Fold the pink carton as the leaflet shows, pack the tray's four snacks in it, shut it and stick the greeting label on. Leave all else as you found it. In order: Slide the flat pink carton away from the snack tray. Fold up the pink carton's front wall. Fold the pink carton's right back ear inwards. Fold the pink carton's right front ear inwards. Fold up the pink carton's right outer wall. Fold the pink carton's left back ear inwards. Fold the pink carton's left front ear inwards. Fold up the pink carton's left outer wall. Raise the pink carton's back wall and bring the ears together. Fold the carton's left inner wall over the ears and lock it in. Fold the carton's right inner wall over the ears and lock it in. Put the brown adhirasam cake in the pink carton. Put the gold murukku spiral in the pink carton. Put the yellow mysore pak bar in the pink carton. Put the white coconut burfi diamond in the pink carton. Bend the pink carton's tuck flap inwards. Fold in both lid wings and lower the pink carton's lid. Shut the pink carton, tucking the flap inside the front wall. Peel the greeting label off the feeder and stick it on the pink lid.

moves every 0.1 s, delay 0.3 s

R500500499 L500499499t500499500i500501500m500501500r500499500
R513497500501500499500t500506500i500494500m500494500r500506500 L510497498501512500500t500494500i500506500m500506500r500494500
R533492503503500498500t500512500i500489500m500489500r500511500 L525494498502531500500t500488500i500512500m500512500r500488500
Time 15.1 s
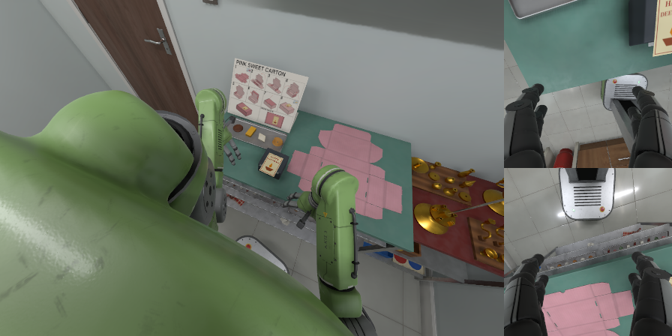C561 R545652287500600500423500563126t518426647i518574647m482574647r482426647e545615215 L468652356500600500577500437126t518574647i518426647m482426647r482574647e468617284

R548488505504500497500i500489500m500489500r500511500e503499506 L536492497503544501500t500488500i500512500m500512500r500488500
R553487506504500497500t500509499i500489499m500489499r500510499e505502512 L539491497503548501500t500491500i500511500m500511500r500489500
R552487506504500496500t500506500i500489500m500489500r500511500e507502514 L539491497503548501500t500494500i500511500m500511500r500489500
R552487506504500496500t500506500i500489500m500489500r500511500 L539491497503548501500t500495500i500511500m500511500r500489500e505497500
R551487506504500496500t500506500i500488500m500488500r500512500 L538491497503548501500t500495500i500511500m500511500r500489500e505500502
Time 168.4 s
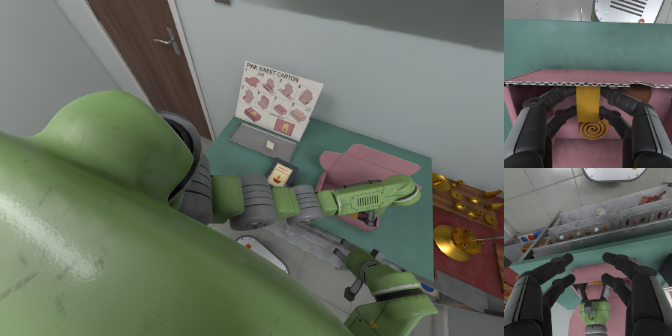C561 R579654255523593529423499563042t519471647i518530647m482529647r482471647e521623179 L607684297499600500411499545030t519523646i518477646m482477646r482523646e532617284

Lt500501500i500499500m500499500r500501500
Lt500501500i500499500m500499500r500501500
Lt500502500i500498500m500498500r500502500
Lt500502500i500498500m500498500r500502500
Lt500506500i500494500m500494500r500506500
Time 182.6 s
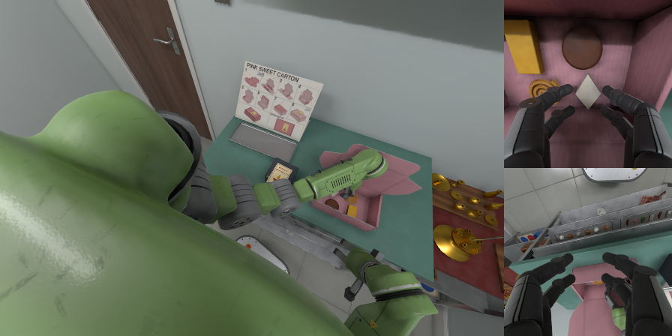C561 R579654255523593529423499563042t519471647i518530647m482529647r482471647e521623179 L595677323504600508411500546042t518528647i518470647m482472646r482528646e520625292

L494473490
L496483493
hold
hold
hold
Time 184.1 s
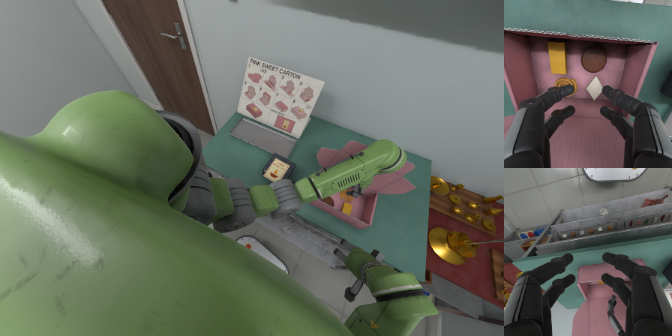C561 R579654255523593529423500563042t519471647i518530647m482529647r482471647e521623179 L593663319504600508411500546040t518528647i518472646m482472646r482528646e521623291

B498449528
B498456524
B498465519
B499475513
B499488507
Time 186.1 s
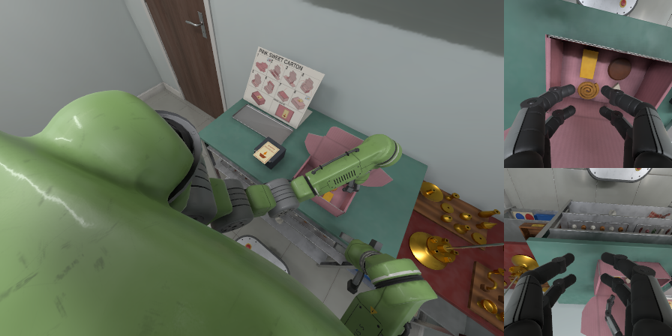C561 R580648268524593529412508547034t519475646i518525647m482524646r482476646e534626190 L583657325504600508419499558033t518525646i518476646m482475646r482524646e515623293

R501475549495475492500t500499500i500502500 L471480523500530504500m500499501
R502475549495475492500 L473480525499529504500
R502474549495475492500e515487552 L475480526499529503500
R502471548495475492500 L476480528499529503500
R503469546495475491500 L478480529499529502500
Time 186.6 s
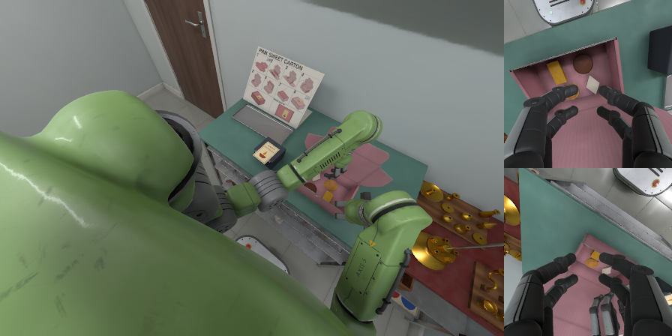C561 R580637292524593528403522507034t519475647i518525646m482525646r482475646e546618214 L571648335502600507454495589031t518524646i518477646m482476646r482523646e508614297

R504468544495475491500 L479480530499529502500
R504465543495475492500 L480480529500530501500
R505464542495475492500 L481480530500530501500
R507466542496475492500 L483482532500529501500
R511471544496476492500 L488484534500529501500
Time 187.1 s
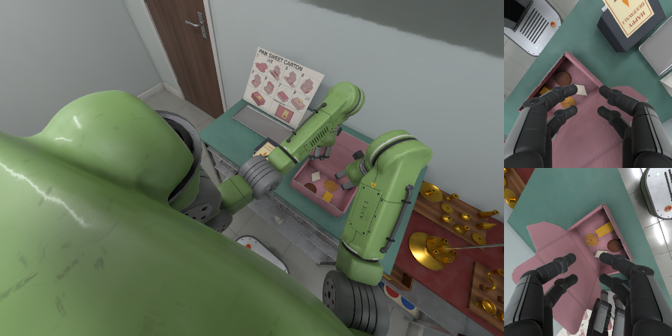C561 R582623316524593528414534462034t519475646i518525646m482525646r482475646e552606238 L559638350501600504505496600031t518524646i518476646m482476646r482523646e503603302

R519485545497482493500e514486543 L500493534500529500500
R524498541499489495500 L510501533500527500500
R519503525500495498500 L511503521500517500500
R509500509
hold
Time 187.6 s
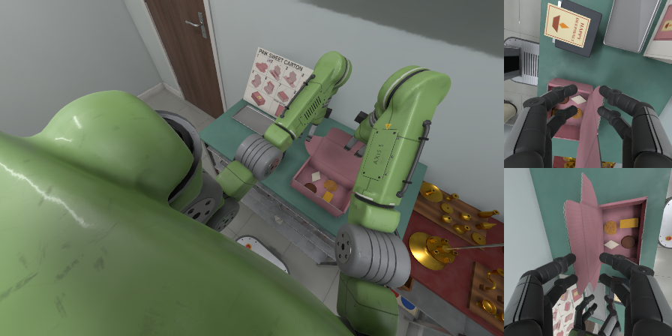C561 R588608339525593529440538430034t519475646i518525646m482525646r482475646e558592259 L555631368502600502555497584031t518524646i518476646m482476646r482523646e506592314

L498497495502500499500
hold
hold
hold
hold
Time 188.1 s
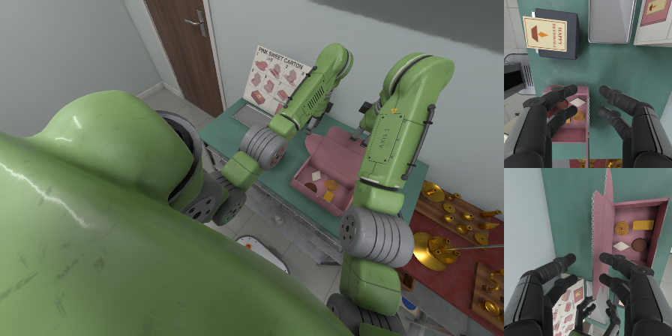C561 R591608343525592530442539429034t519475646i518525646m482525646r482475646e558592261 L556631371502600503563497577031t518524646i518476646m482476646r482524646e506592315

R501500499 L501500499
R501499498 L501500498
L501499497
hold
hold
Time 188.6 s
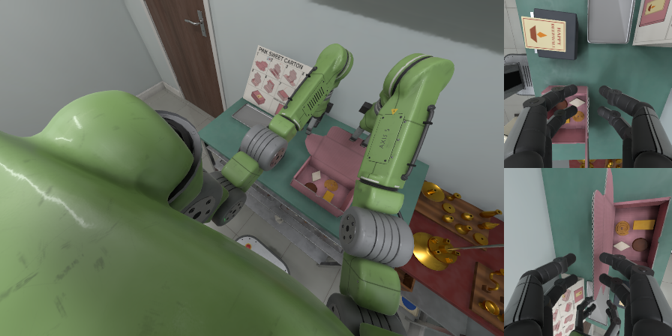C561 R591609343525592530442539429034t519475646i518525646m482525646r482475646e558592261 L557631371502600503563497578031t518524646i518476646m482476646r482524646e506592314

R500500499
R500502499t500502500i500497500m500497500r500502500
R499509498i500496499m500496499r500504499
R499517498t500508498i500487497m500487497r500512497
R499521499t500501500i500499500m500499500r500501500
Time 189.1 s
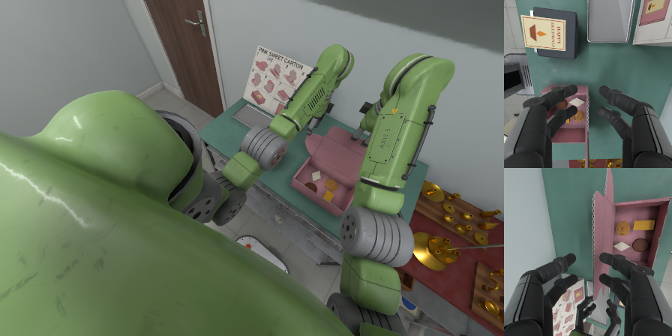C561 R592610343525592530442539429032t519476646i518524646m482524646r482476646e558592261 L557631371502600503563497578031t518524646i518476646m482476646r482524646e506592314

R500519499t500506498i500491498m500492498r500508498
R500511499t500498501i500505502m500505502r500496502
hold
Rr500495502
Rt500501501i500498501m500498501r500501501
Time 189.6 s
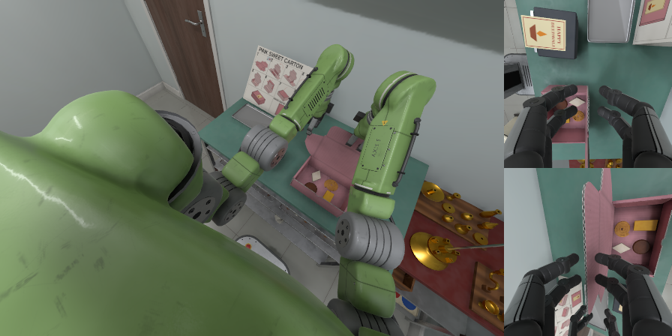C561 R591618343525592530442539429019t519481645i518516645m482517645r482483645e558598259 L557631371502600503563497578031t518524646i518476646m482476646r482524646e506592315

Rt500504500i500495500m500495500r500504500
Rt500504500r500505500
Rt500505500i500494500m500495500r500505500
Rt500504500i500495500m500495500r500505500
Rt500504500i500495500m500495500r500505500
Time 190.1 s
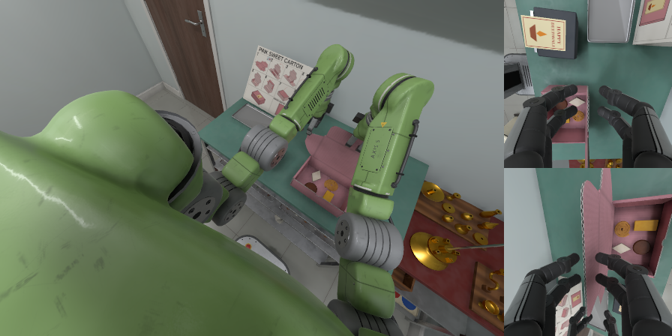C561 R591618343525592530442539429019t519482646i518517647m482517647r482482646e558598259 L557631371502600503563497578031t518524646i518476646m482476646r482524646e506592315

Rt500504500i500494500m500495500r500505500
Rt500504500i500494500m500495500r500505500
Rt500504500i500494500m500495500r500505500
Rt500504500i500494499m500495500r500505500
Rt500504500i500499499m500495500r500501500
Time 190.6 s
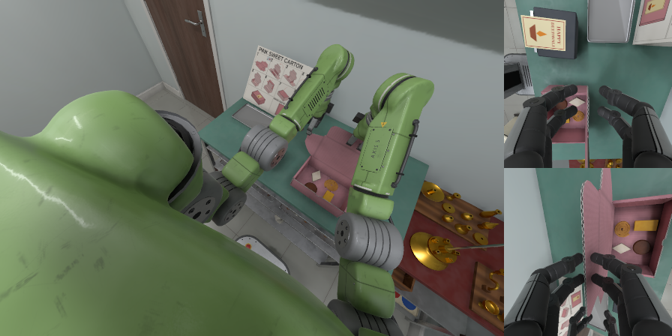C561 R591618343525592530442539429006t519488646i518510647m482511647r482489647e558598259 L557631371502600503563497578031t518524646i518476646m482476646r482524646e506592315

Rt500503498i500493496m500494497r500507497
Rt500510495i500483492m500485492r500516492
Rt500516491i500475486m500476486r500525486
Rt500517491i500474486m500476486r500526485
Ri500476487
hold
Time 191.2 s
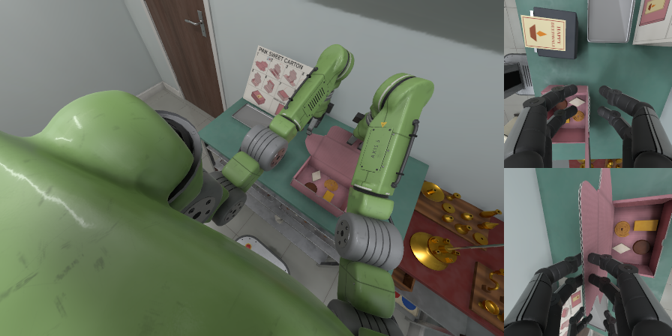C561 R591618343525592530442539429000t519491646i518506646m482506646r482492646e558598259 L557631371502600503563497578031t518524646i518476646m482476646r482524646e506592314

hold
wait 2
R499499497502499499500
R495500493505499496500
R491501488508500493500
R487503483512500490500
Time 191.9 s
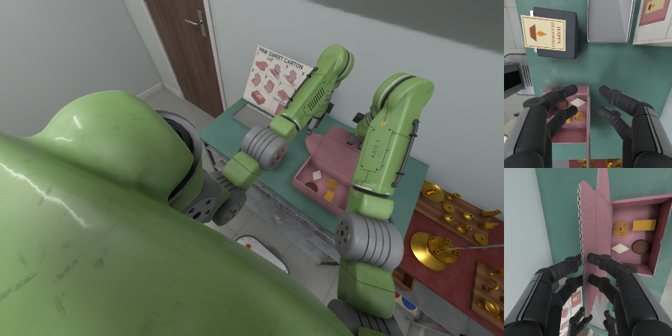C561 R591618343525592531442539429000t519491646i518505646m482506646r482492646e558599259 L557631371502600503563497578031t518524646i518476646m482476646r482524646e506592314

R485506480514500489500
R486508481515500488500
R488510485515500488500
R491513488515500487500
R492515490515500487500 L500500500
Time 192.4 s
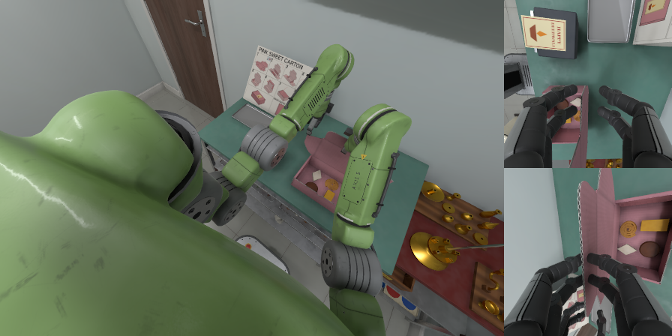C561 R585620336541576551452565441000t519491646i518505646m482506645r482492646e550614243 L557631371502600503563497578031t518524646i518476646m482476646r482524646e507592315

R494518492515500488500
R495521494515500488500i500478488m500479488
R496524495514500488500
R497526496514500488500i500477487m500478488
R499526498514500488500
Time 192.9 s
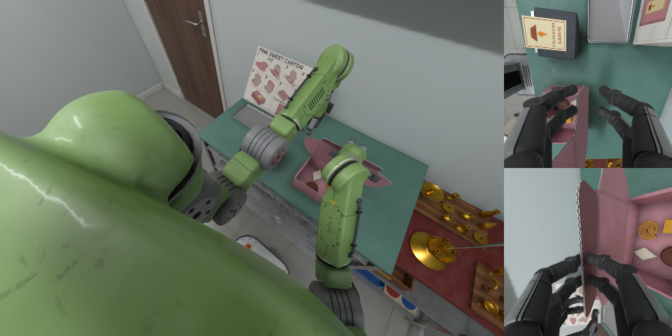C561 R583623332554551567467586461000t519491646i518504645m482505645r482491646e546629224 L558631372502600503563496578031t518524646i518476646m482476646r482524646e507592316

R499525498514500488500t500511495i500482491m500484492r500518492
R498527497514500488500t500503499i500494497m500495497r500505498
R498529496512500489500t500499500i500500499m500500499r500499500
R501531500510499491500t500498500i500501499m500501499r500498500
R504530505509499493500t500499500i500499499m500499499r500501500
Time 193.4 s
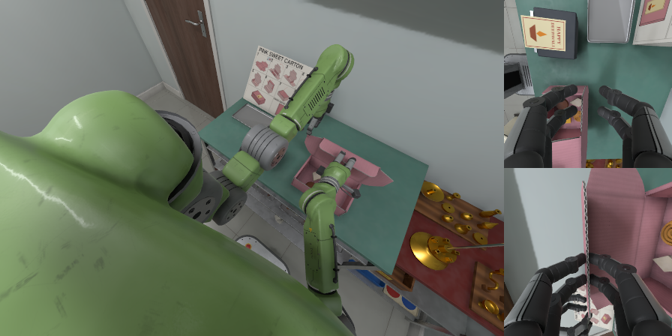C561 R581633330562520576487598485000t518492645i518506647m482506646r482492646e545638208 L557631372502600503563497578031t518524646i518476646m482476646r482524646e507592315

R506528508505500495500i500499500m500500499r500501500
R507523508t500498500i500503500m500503500r500499500
R505515505t500491500i500514500m500513500r500494499
R502509502t500487499i500518499m500517500r500493498
Rt500488499i500515500m500513501r500492498
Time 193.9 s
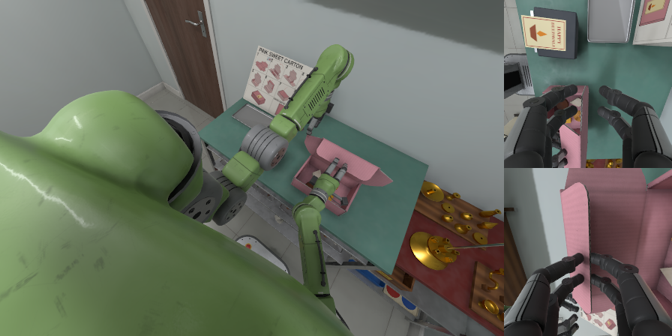C561 R583644333563502578499600499007t518486647i518509647m482510646r482483648e545643207 L557631372502600503563497578031t518524646i518476646m482476646r482524646e507592316

Rt500491499i500506500m500506501r500495498
Rt500493499r500497498
Rt500505499i500491498m500492498r500510498
Rt500509499i500491497m500491497r500513498
Ri500492498
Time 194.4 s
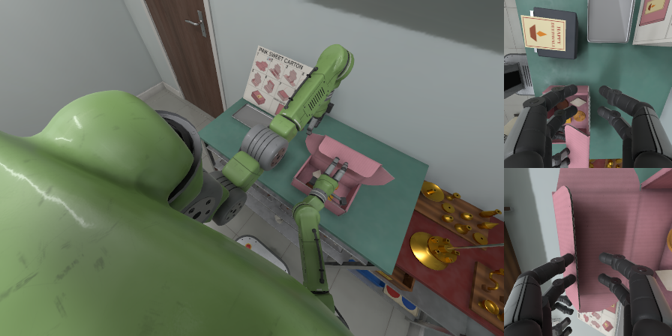C561 R583646333563503578498600498038t518469645i518524646m482523647r482470646e545643207 L557631371502600503563497578031t518524646i518476646m482476646r482524646e507592315

Rt500505500
Rt500503500i500498500r500508499
Rm500499500
R499498498499500501500t500501500r500506499
R496488493495500504500t500498500i500504501m500504501r500502499
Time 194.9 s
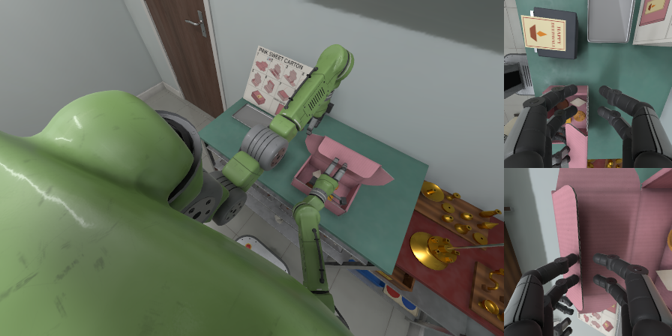C561 R583646333563503578498600498020t518478645i518515644m482515644r482478645e545643207 L557631371502600503563497578031t518524646i518476646m482476646r482524646e507592315

R493476489490500508500t500494501i500511502m500511502r500495500
R492466489487500511500t500491501i500515502m500515502r500491501
R490463489487500511500m500512502r500490502
R485471484491500507500t500496501r500492501
R484482477495501502500t500503500i500497500m500497500r500503500
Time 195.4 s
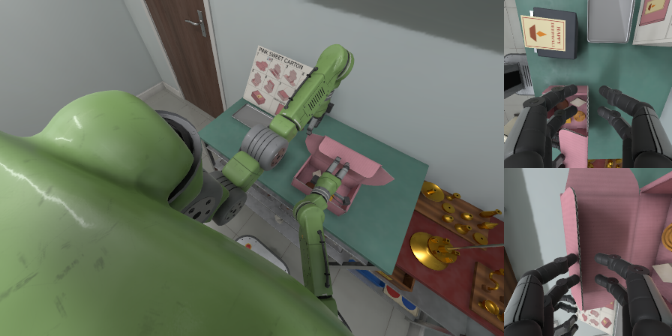C561 R581636329561521576486598484036t518473646i518525646m482525646r482474646e545639206 L557631371502600503563497578031t518524646i518476646m482476646r482524646e507592315

R497491475491508500500t500504500m500495500
R513494476484514501500t500505500i500496500
R521494477479516502500t500501500i500499500m500498500r500502500
R523494477478516504500t500505499i500493498m500492498r500508498
R524494476477514507500t500499500i500501500m500499500r500501500
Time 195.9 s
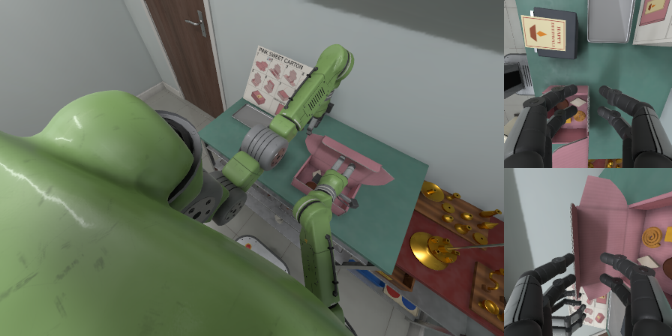C561 R579630319567536565480593469034t518474646i518525646m482525646r482474647e545634207 L557631372502600503563497578031t518524646i518476646m482476646r482524646e507592315

R526494476477513510500t500504499i500495499m500494499r500506499
R529494477478511512500t500499501i500503501m500503501r500498501
R533494481479509514500m500503501
R537495487480506517500
R540497494482504520500
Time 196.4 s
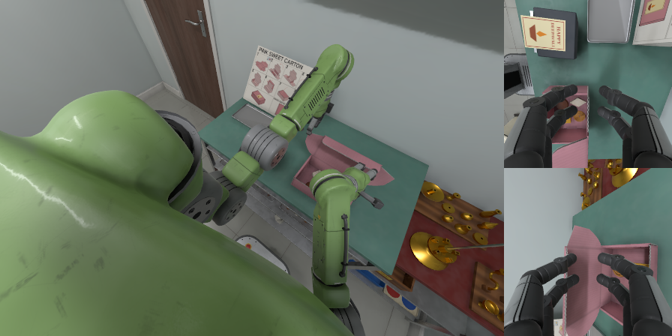C561 R592628306570565530459571443028t518477646i518522645m482520646r482479646e545625220 L557631371502600503563497578031t518524646i518476646m482476646r482524646e507592315

R541498502485501522500
R540499509488499523500
R540501514492497524500
R539503517496495525500
R535506521501493525500
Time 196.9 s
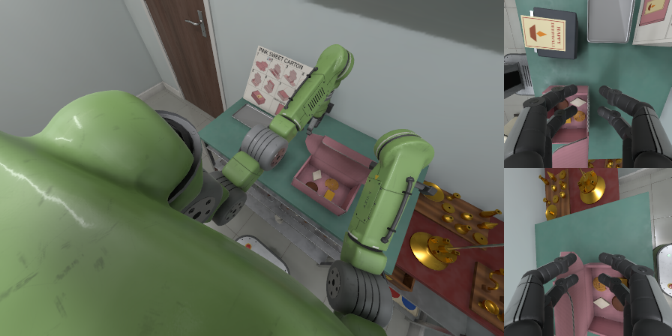C561 R611628305542591503437531429032t518476647i518524646m482524647r482476647e558608240 L557631371502600503563496578031t518524646i518476646m482476646r482524646e507592315

R529506522504493523500
R516504514504496514500
R505501505
hold
hold
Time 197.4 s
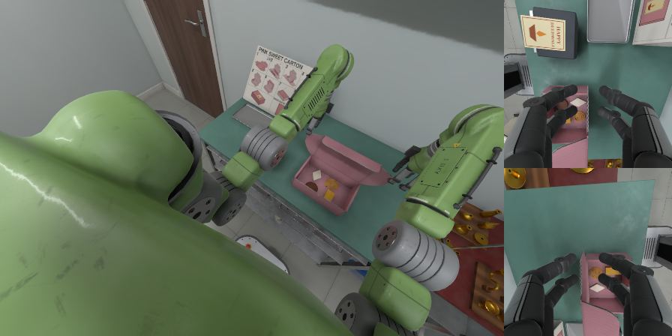C561 R625631314502600503437504423032t518476647i518524646m482524647r482476647e578594254 L557631371502600503563497578031t518524646i518476646m482476646r482524646e505592314

hold
hold
R499500499
hold
hold
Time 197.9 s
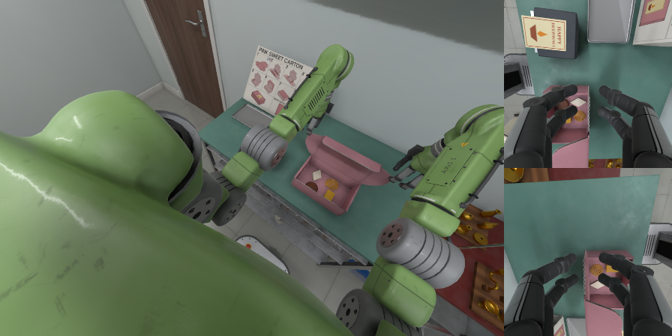C561 R626631315503600504437505423032t518476647i518524646m482524647r482476647e579595254 L557631371502600503563497578031t518524646i518476646m482476646r482524646e506592315

R498499499
hold
hold
R501499501499501501500 L500504500t500498499i500503499m500503499r500497499
R504499504499502501500t500501500m500499500r500501500 L501511500t500494499i500508498m500509498r500492498
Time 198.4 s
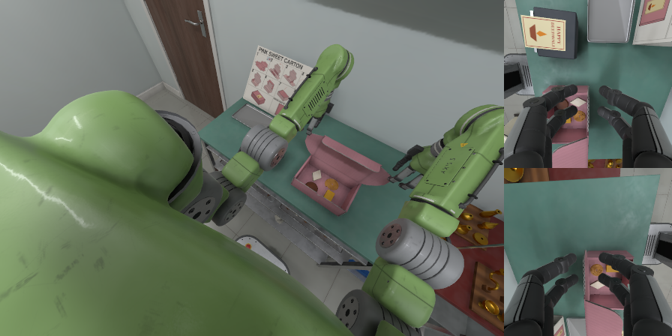C561 R625631315503600504437505423032t518476647i518524646m482524647r482476647e579595254 L557631371502600503563497578031t518524646i518476646m482476646r482524646e506592315

R504504504499502501500i500499500 L501516500500499500500t500499500i500503500m500503500r500498500
R502511502500501501500 L500517500t500496500i500506499m500506499r500494499
R500515500 L500516501t500503501i500496501m500496501r500504501
R499516499 L500516500t500501501i500498501m500498501r500502501
R499517499 L500512500t500497501i500502501m500502501r500498501
